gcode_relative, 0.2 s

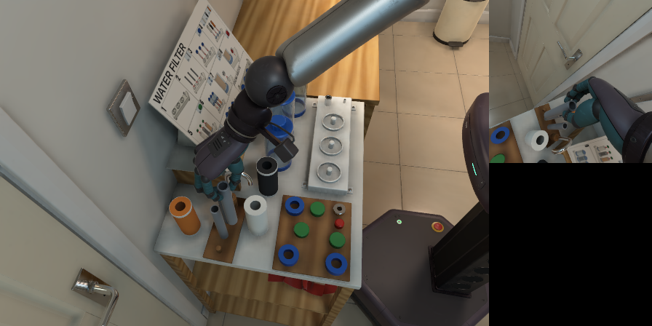R 641 239 303, 1 0 -100, 79 61 0, 15, tips 15 32 124, 24 62 125, 6 62 125, -10 41 56, -22 41 52. Base. Camera 484 546 868, 19 -54 -82, -98 -20 -9

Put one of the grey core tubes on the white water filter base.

G91 G1 X-40.0 Y-20.6 Z-4.3 A0.0 B0.3 C-1.7 S0.3
M100 (thumb) 0.3 3.1 -2.0
M100 (index) -0.9 -2.2 -1.0
M100 (middle) 0.2 -2.0 -0.3
M100 (ring) -1.0 1.7 -0.3
